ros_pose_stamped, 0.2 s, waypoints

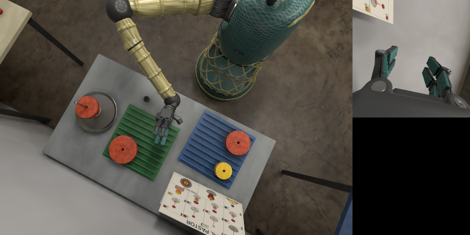R 833 -120 254, 87 23 43, -38 -23 89, 73. Base. Camera 815 -28 1229, -11 -8 -99, -51 86 -1
pose: {position: {x: 0.8331, y: -0.1202, z: 0.2537}, orientation: {x: 0.351, y: 0.402, z: 0.702, w: 0.472}}
gripper: {position: 0.0726}
base: {forward: 0.0000, left: 0.0000, turn_left: 0.000}

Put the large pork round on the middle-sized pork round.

pose: {position: {x: 0.8194, y: -0.0584, z: 0.2537}, orientation: {x: 0.287, y: 0.436, z: 0.744, w: 0.417}}
